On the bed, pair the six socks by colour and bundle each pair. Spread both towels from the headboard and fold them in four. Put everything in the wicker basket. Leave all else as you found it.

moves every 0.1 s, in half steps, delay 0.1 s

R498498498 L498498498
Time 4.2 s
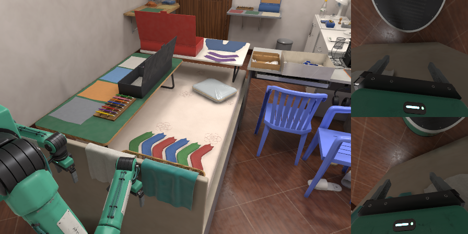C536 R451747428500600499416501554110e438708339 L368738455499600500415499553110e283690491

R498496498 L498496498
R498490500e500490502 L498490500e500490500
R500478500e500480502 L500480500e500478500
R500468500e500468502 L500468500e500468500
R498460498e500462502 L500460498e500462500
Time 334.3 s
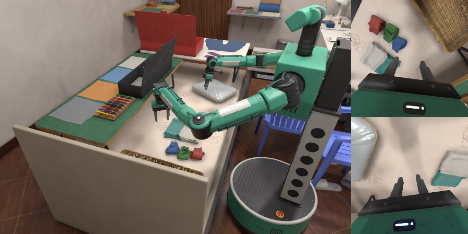C536 R562736685486599501495500400036e663682687 L481721555500600500403500477060e529672475

B500500427
B500500430
B500500437
B500500448
B500500462
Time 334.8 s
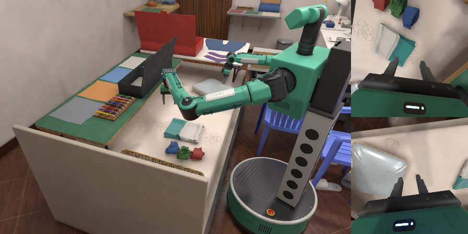C536 R598736705486599504473500404036e700682684 L490721597500600500400500500060e519672511

B500500479
hold
hold
hold
hold
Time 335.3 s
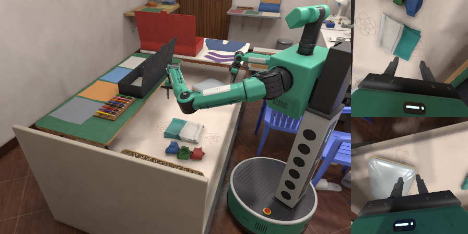C536 R614736711487599505464500407036e711682681 L496721613500600500400500509060e517672522

L512506503500492502493
L527514508500484504500
L541526513502476504500
L551534518502470506500
L555542518503466508500
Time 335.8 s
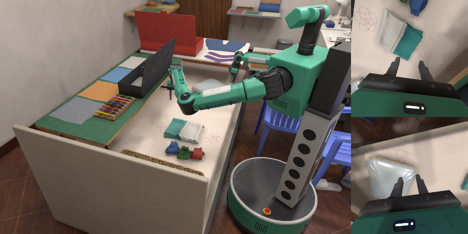C536 R614736711487599505464500407036e711682681 L501724615498600501400498499053e518674523

L555542518503464508500
L551544516502464506500
L549544516502464506497
L549546516502466506500
L547548515503466508500
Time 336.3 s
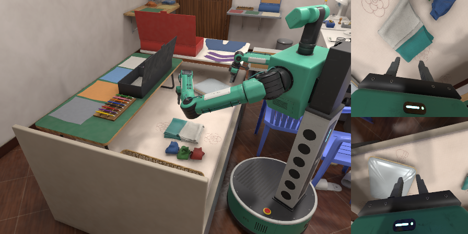C536 R614736711487599505464500407036e711682681 L514736620491600500406492467050e523683527

L545550513503464508500
L543550511503464508500
L541552511500466506500
L539552509500466506500e528528528
L539556509499466508500
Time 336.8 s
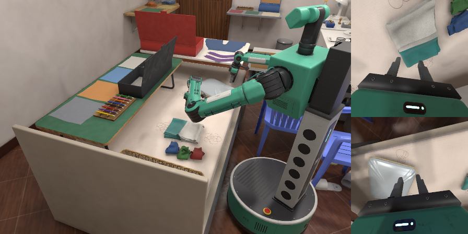C536 R614736711487599505464500407036e711682681 L525749624484599498422486439050e530693532

L537558507499464508500
L535560508496464506500
L534562506496466506500
L532562506497466508500
L530564504497466508500
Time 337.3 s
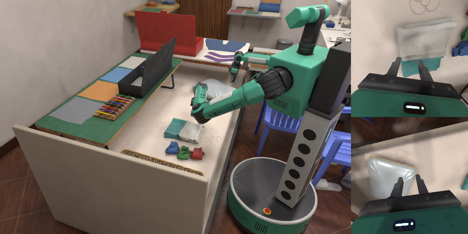C536 R614736711487599505464500407036e711682681 L535765626480597489446480418050e539701540

L524552504498472506500
L516538501500480504500
L508518499500490502500
hold
hold
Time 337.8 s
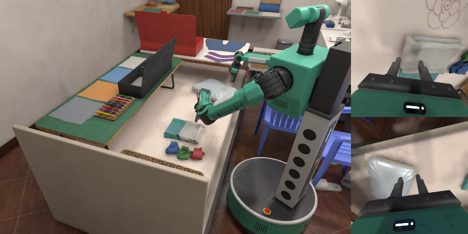C536 R614736711487599505464500407036e711682681 L540777627478596483466476409050e548706545

hold
L500504500
L498512500
L498522500
L498528500
L500530500e509502511
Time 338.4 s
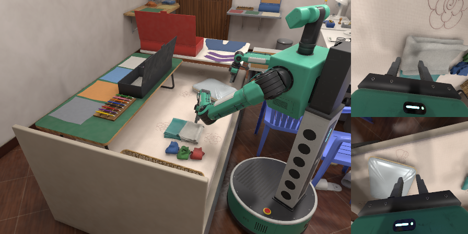C536 R614736711487599505464500407036e711682681 L540780628478596483466476409050e549707546

L500528502
L498522502502500502500
L500518500
L500508498
hold
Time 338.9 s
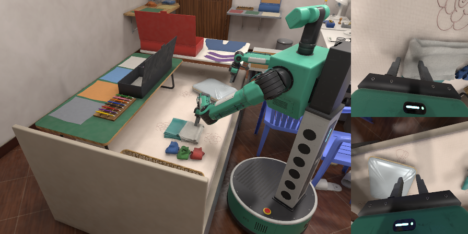C536 R614736711487599505464500407036e711682681 L540787628478596483466476409050e551708548

hold
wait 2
L500500498
L500502498
L500504498
L500504498
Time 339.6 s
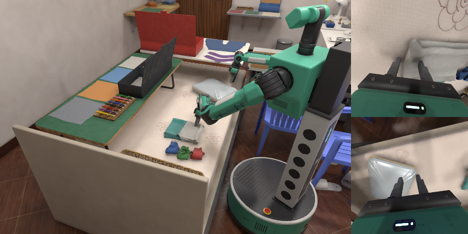C536 R614736711487599505464500407036e711682681 L540788628478596483466476409050e551708548

L500504498
L500504498
L500504498
hold
L500502498
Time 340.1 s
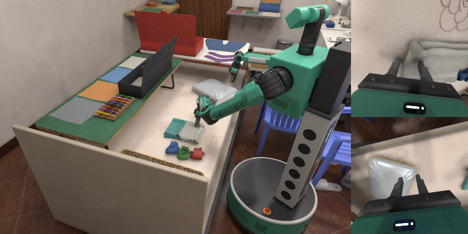C536 R614736711487599505464500407036e711682681 L540789628478596483466476409050e552708548

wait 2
L500500498498500500497
L500500496
L500502494496500502500
L499502492494500502500
L497502492
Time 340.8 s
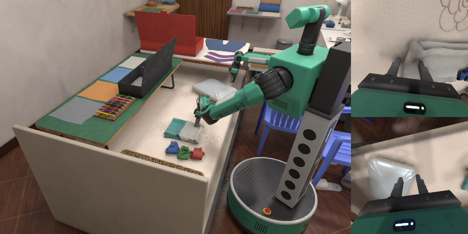C536 R614736711487599505464500407036e711682681 L540789628478596482466475409050e552708549

L497502490494498500500
L497502492494498502497
L497502492492498503500
L497502492494500502497
L497504490494500502500
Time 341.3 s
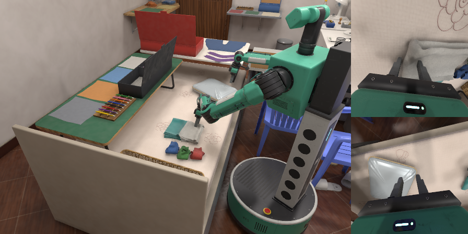C536 R614736711487599505464500407036e711682681 L539789627476594477467470410044e553708551

L497502490494500502497
L497504488494498502500
L497502490494498502497
L495504490492500503500
L497502492494500502497
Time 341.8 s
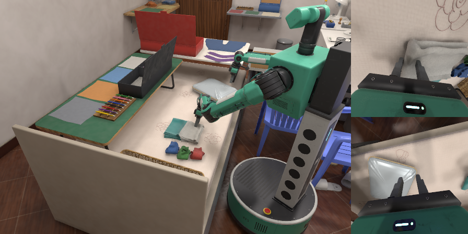C536 R614736711487599505464500407036e711682681 L539789626475593473468466411036e554707553

L497502490494500502500
L497502490494498502497
L495502490494498502500
L497502492494500502497
L497502492496500502500
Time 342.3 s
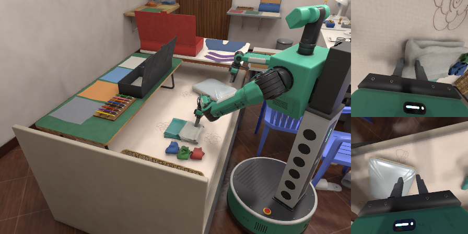C536 R614736711487599505464500407036e711682681 L539789625474591469469461413030e555707555

L500502496498500502497
L500502496500500500500
L500502496500500500497
L500502496500500500493
hold
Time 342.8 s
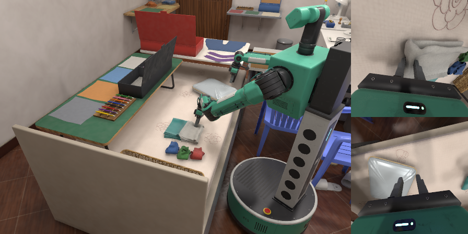C536 R614736711487599505464500407036e711682681 L538789625473591467470460414023e555707555

L500500498500500500493
hold
L500500498500500500494
hold
L500502498500500500495
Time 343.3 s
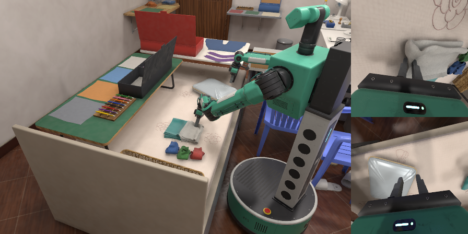C536 R614736711487599505464500407036e711682681 L538789625472590467470459414013e555707555

hold
L500500496
L500490494502500498500
L499476492504500498496
L499456486504500498500
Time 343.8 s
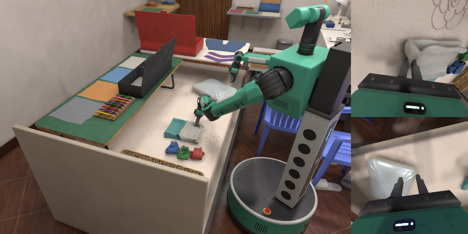C536 R614736711487599505464500407036e711682681 L538788625473590467470460414011e555707555

L499438484506500498496
L497432480506502498504
L494434478504502498500
L494436474504502496500e463484465
L492434471506502496500
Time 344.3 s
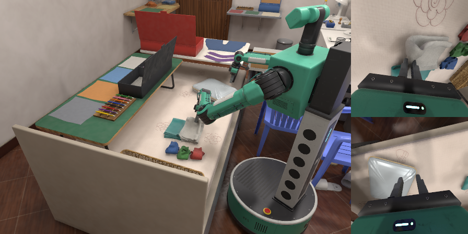C536 R614736711487599505464500407036e711682681 L538776621474592472468464412010e546706545

L490436467506502496500
L490438467504500496500
L490440467504500496500
L489440465504502496500
L487440465504504496500
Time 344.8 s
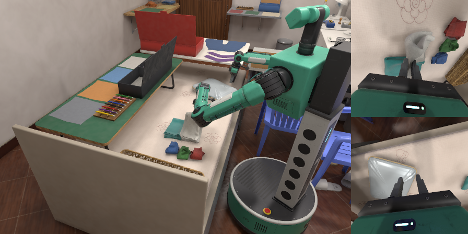C536 R614736711487599505464500407036e711682681 L535758613477594477466470411010e537702533

L487440465504504496500e469476462
L485440465504506496500e459458463
L485440463504506496500e451442463
L485442463504506496500e453438461
L485444461504506494500e459440461
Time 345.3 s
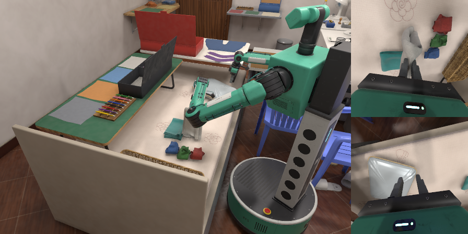C536 R614736711487599505464500407036e711682681 L532743604479596481461474412010e528693522

L483444461504506494500e463440459
L483444461504506494500e471452458
L486454467504506496500e481468463
L488466475
L495480486
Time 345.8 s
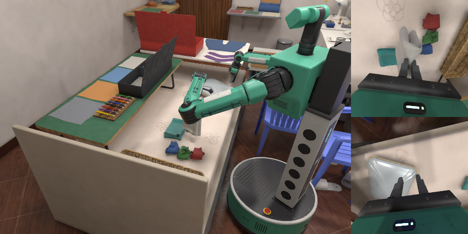C536 R614736711487599505464500407036e711682681 L528729594482597486455479413010e519680511

hold
L500498498500502500500
hold
hold
hold
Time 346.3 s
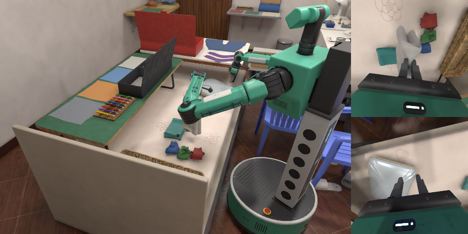C536 R614736711487599505464500407036e711682681 L527727593483597486454479413010e519679509

hold
hold
hold
hold
hold
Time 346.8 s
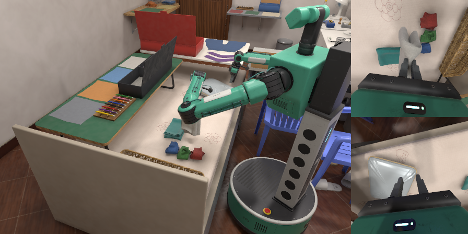C536 R614736711487599505464500407036e711682681 L527727593483597486454479413010e519679509

hold
hold
hold
hold
hold
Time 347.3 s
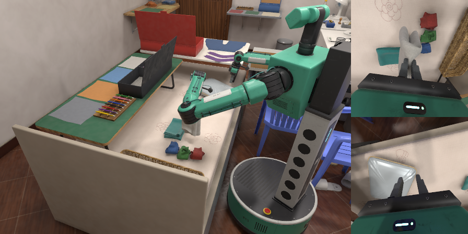C536 R614736711487599505464500407036e711682681 L527727593483597486454479413010e519679509

hold
hold
hold
hold
hold
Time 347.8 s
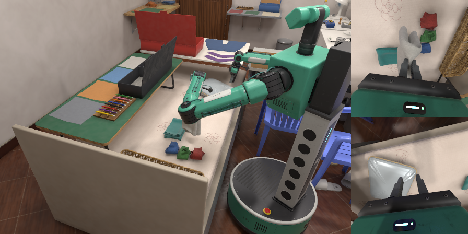C536 R614736711487599505464500407036e711682681 L527727593483597486454479413010e519679509

hold
hold
hold
hold
hold
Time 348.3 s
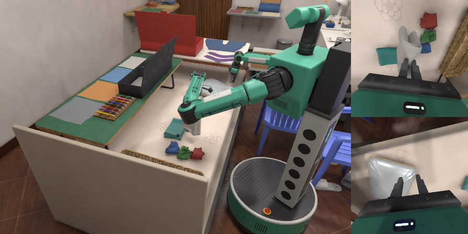C536 R614736711487599505464500407036e711682681 L527727593483597486454479413010e519679509

hold
hold
hold
hold
hold
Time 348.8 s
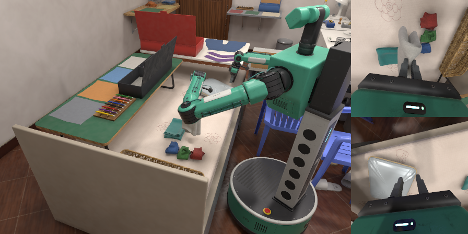C536 R614736711487599505464500407036e711682681 L527727593483597486454479413010e519679509

hold
hold
hold
hold
hold
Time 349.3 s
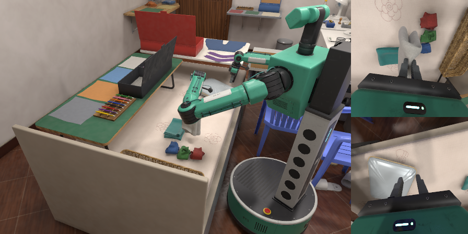C536 R614736711487599505464500407036e711682681 L527727593483597486454479413010e519679509

hold
hold
hold
hold
hold
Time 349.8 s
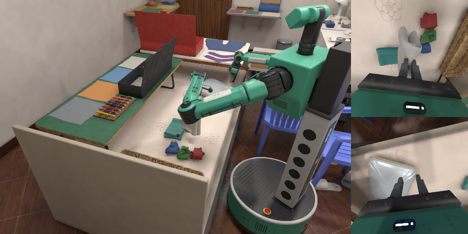C536 R614736711487599505464500407036e711682681 L527727593483597486454479413010e519679509

hold
hold
hold
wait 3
L493488488502506498500
L482478475502512498500
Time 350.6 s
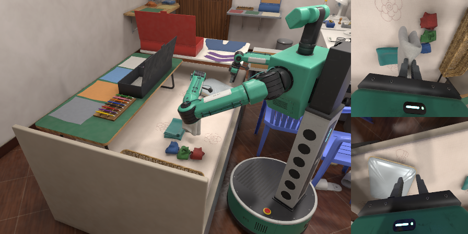C536 R614736711487599505464500407036e711682681 L527727593483597486454479413010e519679509

L467466460502520498500
L456460449500526498500
L452456445500528498500
L450458445500528498500
L448462446502528498500
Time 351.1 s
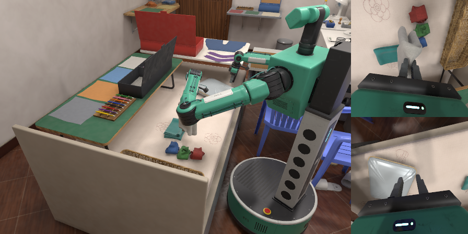C536 R614736711487599505464500407036e711682681 L518719583482598490439481423010e517671496

L448468446502528498500
L448474446500528498500
L446478446500528500500
L444480448498528502500
L442482448498528502500
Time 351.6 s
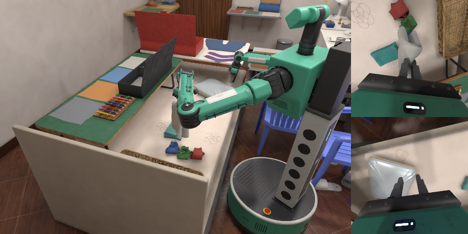C536 R614736711487599505464500407036e711682681 L506712570482598495423483438010e518662479

L440484448498526502500
L438486446498526502500
L436486448498528504500
L436486450498528504500
L436488450498526502500
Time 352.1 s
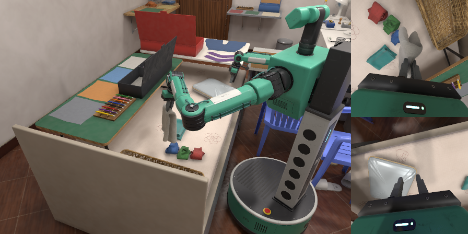C536 R614736711487599505464500407036e711682681 L488708555480598498410481461010e521655466

L436488448498526502500
L434490449498526504500
L436492448498528504500
L438494448498528504500
L438496446500526504500
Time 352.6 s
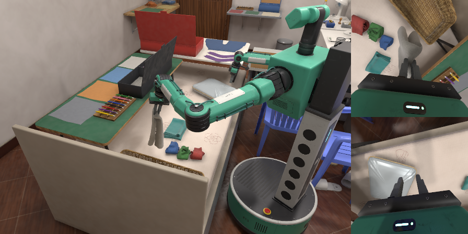C536 R614736711487599505464500407036e711682681 L471706542478598502404479484010e524650457

L438498444500524504500
L436498443500524506500
L434500441500524506500
L434502441500524506500
L434504441500522506500
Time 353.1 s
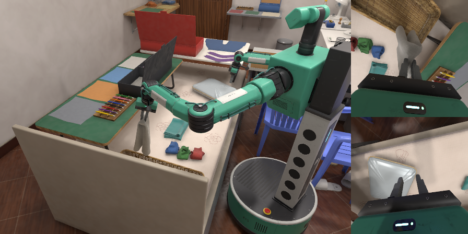C536 R614736711487599505464500407036e710682681 L454706527476597508403476505010e527647452

L438504442501522508500
L442506446501524508500e496494502
L448508450501524508500e494498506
L455514455500520506500
L461526459500518506500
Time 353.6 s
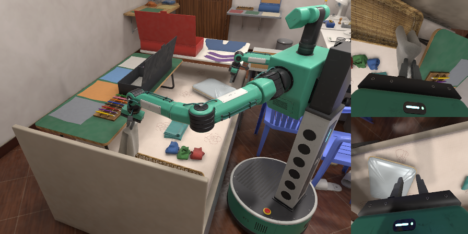C536 R614736711487599505464500407036e710682681 L437708513474595514408471525010e528646451

L468548468501514508500
L478568476503510508500
L489580487502506506500
L498576494
L504562500500500504500
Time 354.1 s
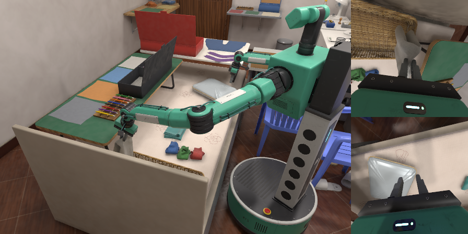C536 R614736711487599505464500407036e710682681 L430723505471594518412466534010e527650454

L504542500
L504520500
hold
hold
hold
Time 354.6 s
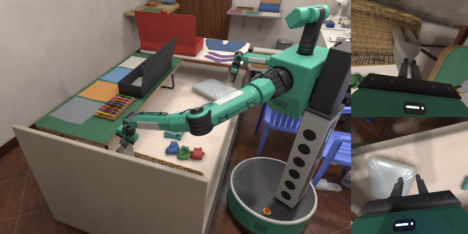C536 R614736711487599505464500407036e711682681 L430733505469593518413465534010e526654455

hold
L502496502
L502494504
hold
hold
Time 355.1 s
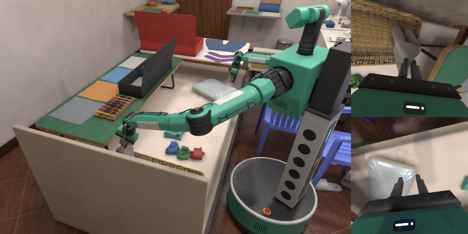C536 R614736711487599505464500407036e711682681 L430733505470593518413465534010e526654455

hold
hold
hold
hold
hold
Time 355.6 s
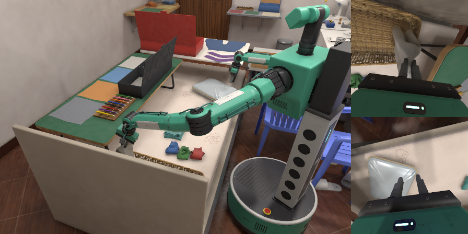C536 R614736711487599505464500407036e710682681 L430733505470593518413465534010e526654455

hold
hold
hold
hold
hold
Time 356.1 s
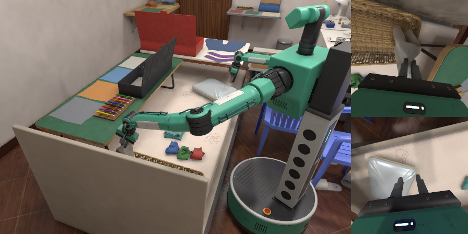C536 R614736711487599505464500407036e710682681 L430733505470593518413465534010e526654455

hold
hold
hold
hold
L504496500500502502500
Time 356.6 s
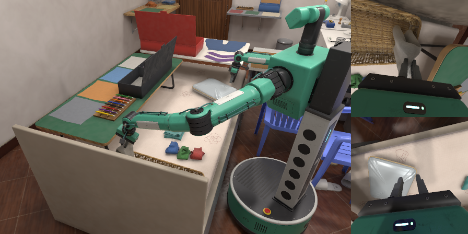C536 R614736711487599505464500407036e710682681 L430733505470593518413465534010e526654455

hold
hold
hold
hold
hold
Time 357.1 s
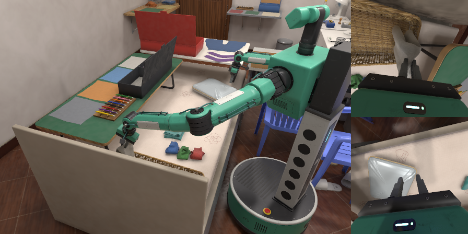C536 R614736711487599505464500407036e711682681 L430733505469593519413464534010e526653455

hold
hold
hold
hold
hold
hold
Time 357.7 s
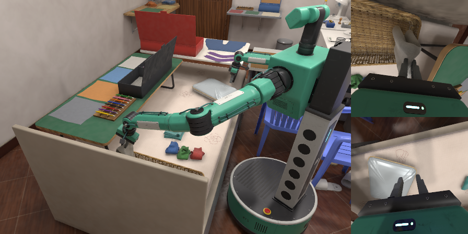C536 R614736711487599505464500407036e710682681 L430733505469593519413464534010e526653455

L504506500
L508516497500500502500
L516526493502500504500
L521530488502500506500
L531528486
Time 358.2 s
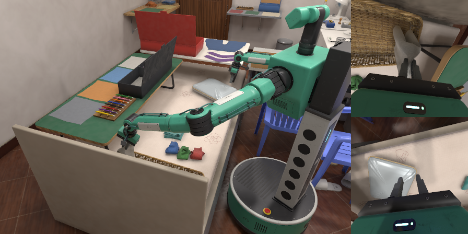C536 R614736711487599505464500407036e710682681 L431736505468593519413464534010e527654454

L539522483500502504500
L541520481
L539522483502500504500
L537526485
L535526483502500504500
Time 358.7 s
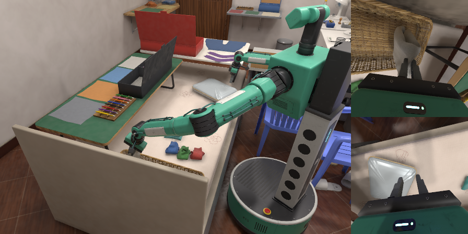C536 R614736711487599505464500407036e711682681 L440744501465592520415460534010e530650448

L535526485
L535526485
L529520488500500502500
L522514492
L512508497
